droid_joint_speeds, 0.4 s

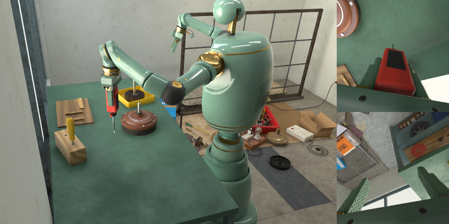R joints 82 48 -56 80 115 -111 30, 602 -316 213, 27 21 -94, -56 83 2, 89. L joints 117 99 -87 97 149 -147 81, 312 594 258, 1 0 -100, -40 92 0, 42. Torso joints 329. Base. Camera -518 1458 842, 48 -74 -47, -83 -55 4

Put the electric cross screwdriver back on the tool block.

[0.00, 0.00, 0.00, 0.00, 0.00, 0.00, 0.00, 0.19, 0.00, 0.00, 0.00, 0.00, 0.00, 0.00, -0.01, 0.71, 0.000, -0.047, 0.052, -0.547]
